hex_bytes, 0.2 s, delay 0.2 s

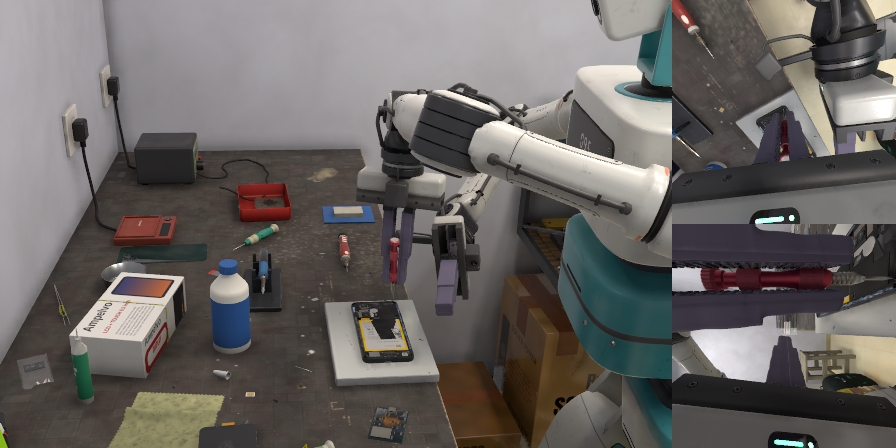R 162 560 978, -19 5 -98, 17 99 2, 0. L 99 574 1098, -4 99 -13, 96 0 -28, 11. Base. Camera 646, 0 41 91, 100 -1 0

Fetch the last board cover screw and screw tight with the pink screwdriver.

800800800800800800FEF7FA800804800800800FFF800800800
